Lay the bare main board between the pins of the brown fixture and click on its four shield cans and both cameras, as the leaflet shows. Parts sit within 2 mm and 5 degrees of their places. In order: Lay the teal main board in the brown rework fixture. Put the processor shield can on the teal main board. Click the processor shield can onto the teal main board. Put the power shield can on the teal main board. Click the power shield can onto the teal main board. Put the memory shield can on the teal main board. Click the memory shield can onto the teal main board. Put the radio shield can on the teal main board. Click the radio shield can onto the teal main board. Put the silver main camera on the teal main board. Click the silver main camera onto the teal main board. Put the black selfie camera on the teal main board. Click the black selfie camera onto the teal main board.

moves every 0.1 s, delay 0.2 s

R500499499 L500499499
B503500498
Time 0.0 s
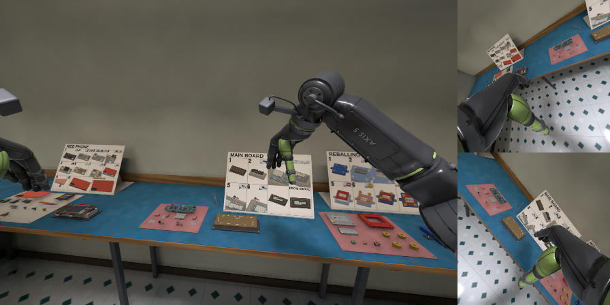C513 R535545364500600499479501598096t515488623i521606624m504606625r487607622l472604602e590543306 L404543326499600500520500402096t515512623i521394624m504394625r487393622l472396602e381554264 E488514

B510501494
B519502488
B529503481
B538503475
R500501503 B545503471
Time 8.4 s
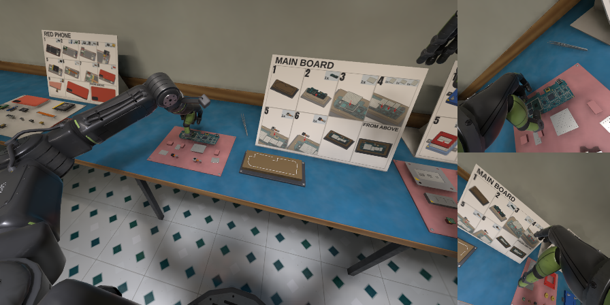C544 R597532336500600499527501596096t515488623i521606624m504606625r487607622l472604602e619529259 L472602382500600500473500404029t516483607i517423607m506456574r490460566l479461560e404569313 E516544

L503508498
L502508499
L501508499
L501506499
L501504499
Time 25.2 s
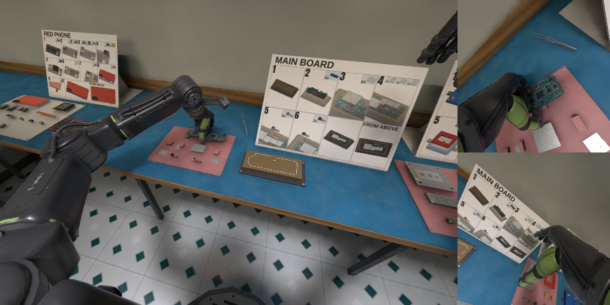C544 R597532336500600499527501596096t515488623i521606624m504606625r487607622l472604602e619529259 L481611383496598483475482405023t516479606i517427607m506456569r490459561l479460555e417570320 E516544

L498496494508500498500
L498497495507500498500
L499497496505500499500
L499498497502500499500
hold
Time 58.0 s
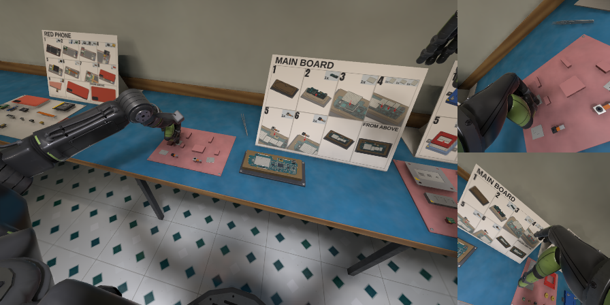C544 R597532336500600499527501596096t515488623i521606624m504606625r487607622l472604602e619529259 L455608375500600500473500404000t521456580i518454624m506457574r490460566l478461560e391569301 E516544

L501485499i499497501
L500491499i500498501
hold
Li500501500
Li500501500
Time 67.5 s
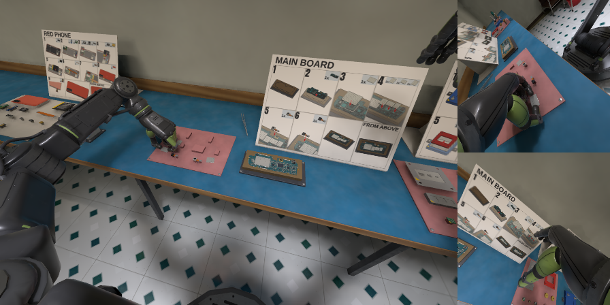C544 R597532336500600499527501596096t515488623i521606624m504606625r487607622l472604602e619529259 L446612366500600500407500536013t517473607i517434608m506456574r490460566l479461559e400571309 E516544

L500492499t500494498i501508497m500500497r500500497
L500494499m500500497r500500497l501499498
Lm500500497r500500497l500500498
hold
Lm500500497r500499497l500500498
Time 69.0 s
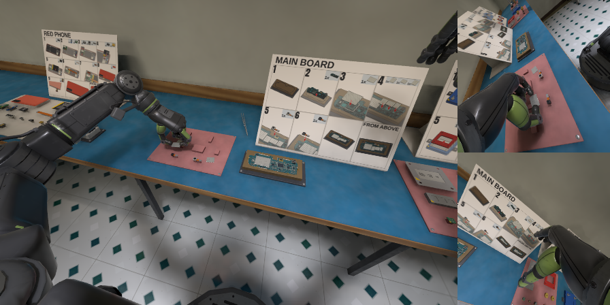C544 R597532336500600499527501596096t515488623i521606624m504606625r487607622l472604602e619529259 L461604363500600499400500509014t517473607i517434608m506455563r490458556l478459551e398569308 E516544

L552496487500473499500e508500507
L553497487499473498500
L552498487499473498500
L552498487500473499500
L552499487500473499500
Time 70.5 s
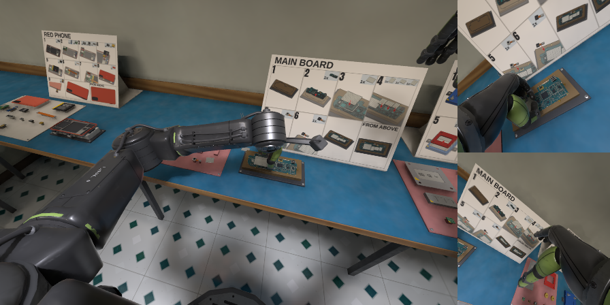C544 R597532336500600499527501596096t515488623i521606624m504606625r487607622l472604602e618529259 L535606345504600499471500404000t517464607i519446608m506456574r490460566l479461560e449573327 E516544

Lt500496499i500501499
Lt500498499
Lt501498498i501504498r500500499l500500499
Lt501496498i501506497m500500497r500500497l500500498
Lt501495497i501507496l501500497
Lm500500497r500500497l501499497
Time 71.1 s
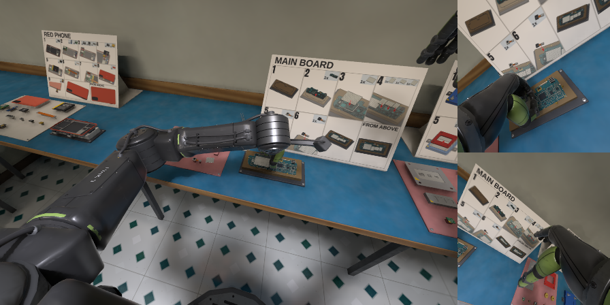C544 R597532336500600499527501596096t515488623i521606624m504606625r487607622l472604602e618529259 L536606345505600499473500404000t518460606i519449608m506456574r490460566l478461559e451574326 E516544

L498500500t501494497m500500497r500500497
Lm500500497r500500497l501499498
Lm500500497r500500497l500500498
Lm500500497r500499497l500500498
Lm500500497r500499497l500500498
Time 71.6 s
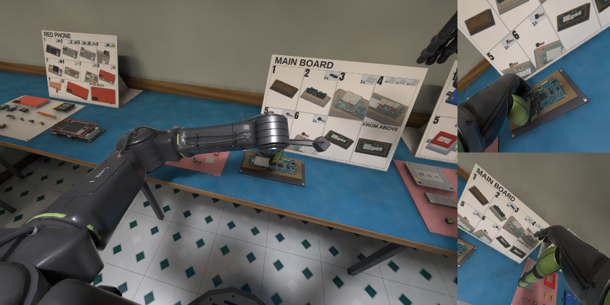C544 R597532336500600499527501596096t515488623i521606624m504606625r487607622l472604602e618529259 L536606345505600499473500404000t518460606i519450607m506456568r490460561l479460555e451574326 E516544

L499498499500501500500
L498496501500505500500t500499499i500499499m500500501r500500501l500500501
L496493503500510500500t500509500i499488500m500502504l501502503
L493492506501517500500t499515500i498482500m500500507r500500505l500501505
L490493511501523500500i498484501m500499505
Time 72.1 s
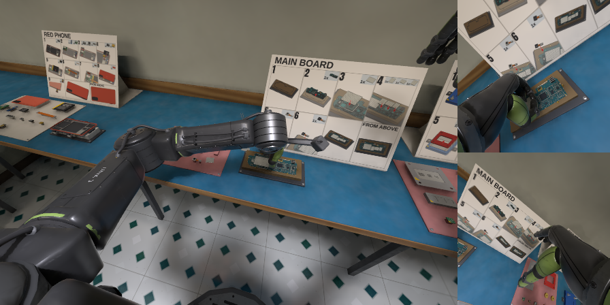C544 R597532336500600499527501596096t515488623i521606624m504606625r487607622l472604602e618529259 L536606345505600498467500406000t518460606i519448607m507456566r490459559l478460554e450574326 E516544

L486494515501528500500t500509501m500499505r500500503l500500503
L484495517501533500500t500504500r500500502
L484497518501536501500r500500502l501500502
L484499519501536501500r500500502
L483499519501536500500
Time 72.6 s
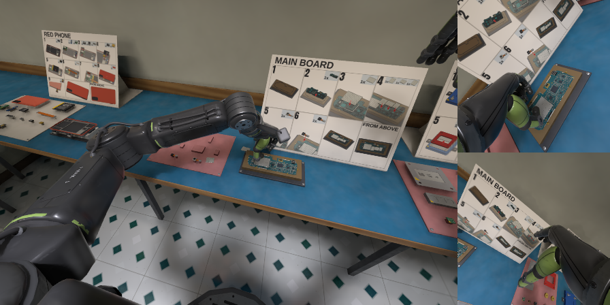C544 R597532336500600499527501596096t515488623i521606624m504606625r487607622l472604602e618529259 L529603352503600498425501434018t517476606i517430608m507457574r490459564l479461559e437572326 E516544

L483500519501536500500
L484502518502536500500
L485504516502536500500
L487506514501531500500
L490506511501526500500
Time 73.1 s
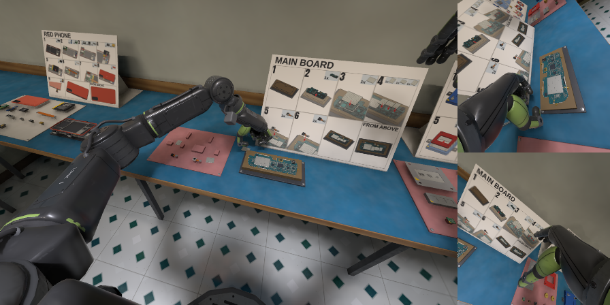C544 R597532335500600499527501596096t515488623i521606624m504606625r487607622l472604602e619529259 L521604363500600499400500497019t517477606i517430608m507456574r490459566l479461560e434571325 E516544

L493506506501520500500
L496506503501513500500
L498504501501507501500
L499501500501503501500
hold
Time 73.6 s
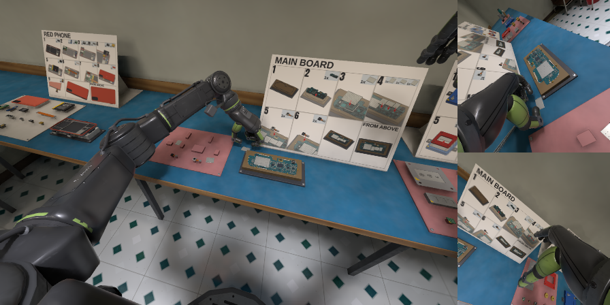C544 R597532335500600499527501596096t515488623i521606624m504606625r487607622l472604602e618529259 L517608368501600499406501535019t517477606i517430608m507456574r490459566l479461560e444571327 E516544

L499499499500500500500
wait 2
L499504499
L499509499500499500500
L499511499
L499510499500499500500
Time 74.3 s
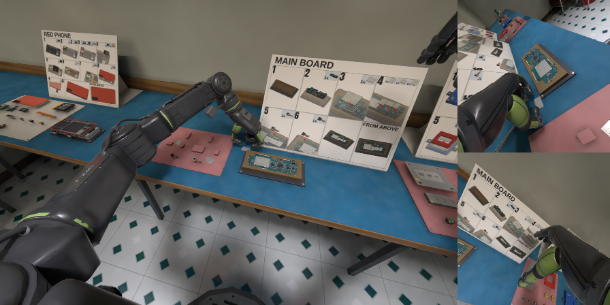C544 R597532335500600499527501596096t515488623i521606624m504606625r487607622l472604602e618529259 L517609368500600500407500536019t517477606i517430608m507456574r490459566l479461560e445571327 E516544

L499507499
L499504499
L499502499e499498501
hold
hold
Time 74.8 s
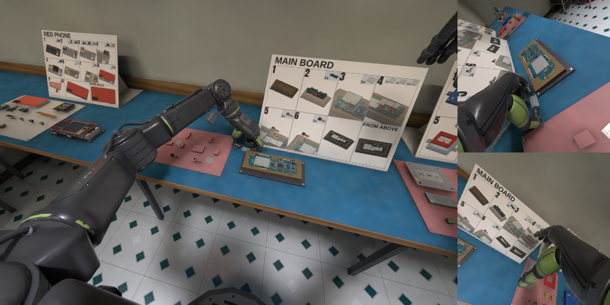C544 R597532335500600499527501596096t515488623i521606624m504606625r487607622l472604602e618529259 L517614368500600500406500535018t517477606i517430607m507456574r490459566l479461560e444574326 E516544

hold
Li500499500
hold
Lt500495501i500504501
Lt500495500i500504501
Li500504501
Li501505500
Lt500501500i500501500
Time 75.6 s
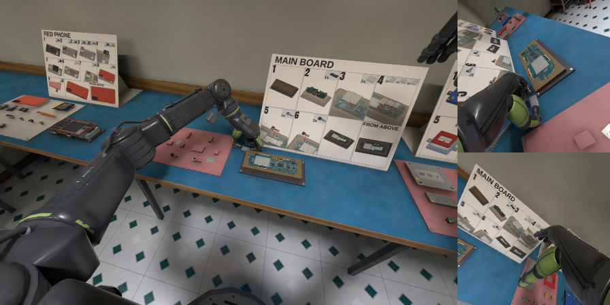C544 R597532335500600499527501596096t515488623i521606624m504606625r487607622l472604602e618529259 L517613368500600500406500535014t517473607i517432608m507456574r490459566l479461560e444573327 E516544

L498499500i500502499m500500499l500500499
L498496500t500498499i500503499m500500497r500500497l500500497
L499491500t500498499
L500488499t501496499i501504499m500500497r500500497l501500497
L500488498i501505499m500500497r500500497l501499497
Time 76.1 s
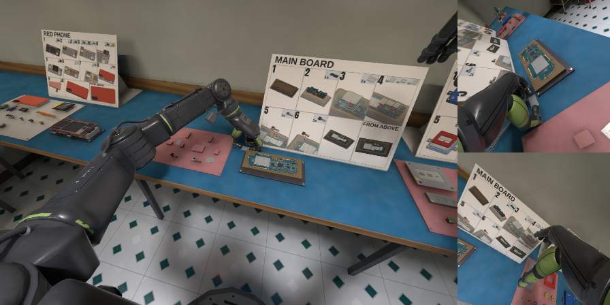C544 R597532336500600499527501596096t515488623i521606624m504606625r487607622l472604602e618529259 L517613368500600500406500535013t517473606i517434607m507456573r490459565l479461559e444572327 E516544

L499489499i501505498m500500497
L499491500m500500497r500500497l500500498
L500494499t500496498m500500497r500499498l500499498
L500497499
Lt499496498m500499498r499499499l500499499
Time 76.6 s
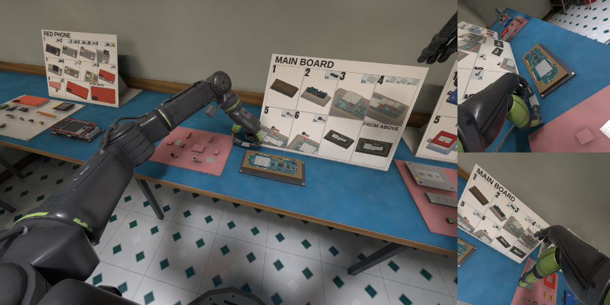C544 R597532335500600499527501596096t515488623i521606624m504606625r487607622l472604602e618529259 L517608368500600500406500535013t518473607i518434608m507456568r490460560l479460554e444570327 E516544

hold
hold
L495496499503496501500
L491493500506492503500
L485491502508487504500m500500499r500499499
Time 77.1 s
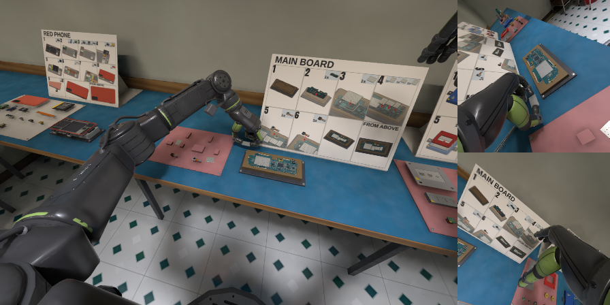C544 R597532335500600499527501596096t515488623i521606624m504606625r487607622l472604602e618529259 L517607368500600500406500535013t517473607i518434608m507455565r490459558l478459553e444570327 E516544

L480491503510483505500
L473493506514478507500
L469494508516474509500
L467495509517473509500
L467496509517473509500
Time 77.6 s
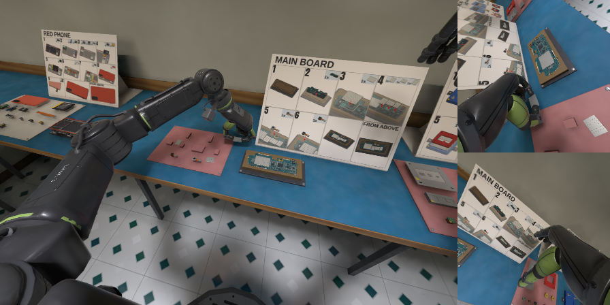C544 R597532335500600499527501596096t515488623i521606624m504606625r487607622l472604602e618529259 L507603370488598516401487506013t517473607i518434608m507455564r490458558l478459553e429568325 E516544

L468498510517472509500
L468500511517472510500
L468502511517473510500e497496499
L468503512517472510500
L468504512517472510500
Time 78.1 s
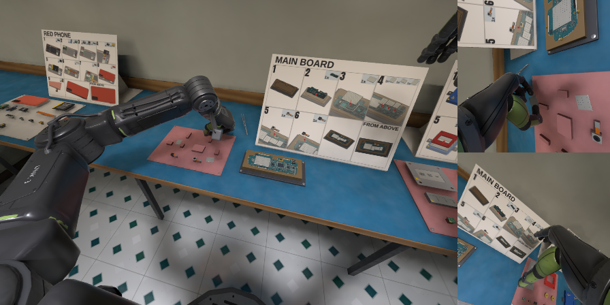C544 R597532336500600499527501596096t515488623i521606624m504606625r487607622l472604602e619529259 L488602377458585532416478450013t517473607i518434608m507455564r490458558l478459553e418564322 E516544

L469507511517473510500
L473508510515476509500
L478510508512480507500
L484510506509485505500
L490508503506490504500
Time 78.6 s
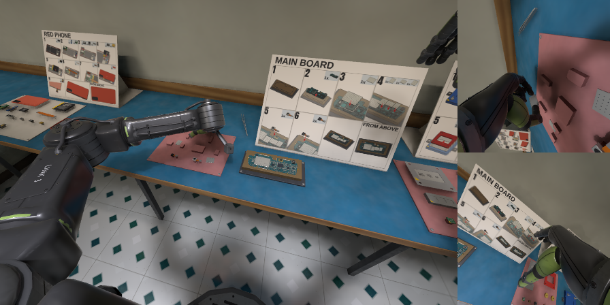C544 R597532336500600499527501596096t515488623i521606624m504606625r487607622l472604602e619529259 L470605384430565528455489411013t517473607i518434608m507455564r490458558l478459553e421567323 E516544

L495505501503495503500
L499502500501498502500
hold
hold
hold
